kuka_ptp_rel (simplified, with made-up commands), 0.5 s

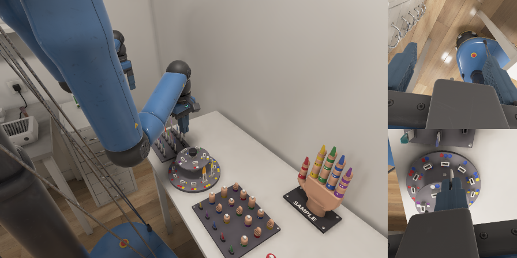R joints -26 0 106 0 -106 -65, 399 -59 146, 0 0 -100, 100 1 0, 2. L joints 30 11 98 0 -109 -25, 444 425 173, 0 0 -100, 9 -100 0, 94. Torso joints 814. Base. Camera -40 -596 634, 55 60 -58, 71 -70 -5

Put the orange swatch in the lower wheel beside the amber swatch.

R: PTP_REL {A1 13.20, A2 -14.20, A3 17.36, A4 -0.24, A5 -2.92, A6 -44.17}
R: GRIP(0.3)
L: PTP_REL {A1 0.00, A2 0.06, A3 -0.11, A4 0.00, A5 0.03, A6 0.00}
L: GRIP(94.0)
